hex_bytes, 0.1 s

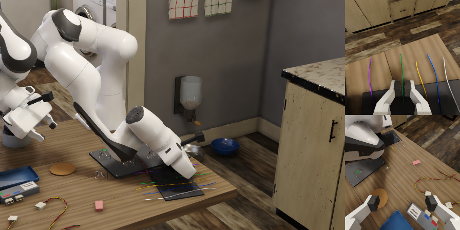R -352 751 1580, 75 64 -15, -19 -1 -98, 80. L 100 909 1670, 67 72 15, 22 0 -97, 6. Camera 1823, 2 40 92, 100 -4 0

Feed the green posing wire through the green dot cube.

8008008008008008000007FC804816800800800E5B
